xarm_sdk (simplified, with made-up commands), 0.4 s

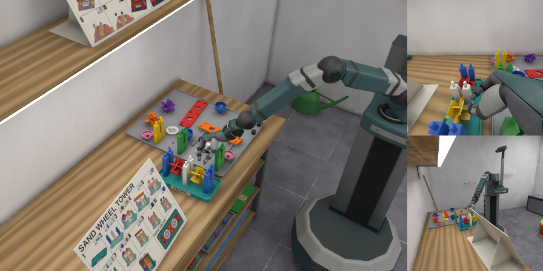R 617 -546 123, 68 6 -73, -7 -99 -15, 4, tips 15 33 124, 16 60 126, 6 44 69. Base. Camera 1643 146 1332, -62 -42 -66, -58 81 3
arm.set_servo_cartesian([616.7, -545.6, 122.7, -168.1, -42.1, -12.3])
arm.set_gripper_position(34)
arm.move_thumb(14.9, 33.3, 123.8)
arm.move_index(16.1, 60.3, 125.6)
arm.move_middle(6.3, 43.9, 69.1)
base.move(0.0, 0.0, 0.0)

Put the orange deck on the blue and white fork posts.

arm.set_servo_cartesian([543.0, -578.5, 139.5, -173.6, -35.8, -7.4])
arm.set_gripper_position(40)
arm.move_thumb(14.9, 32.5, 124.3)
arm.move_index(15.9, 60.3, 125.7)
arm.move_middle(6.3, 43.9, 72.3)
base.move(0.2, 0.0, 0.0)
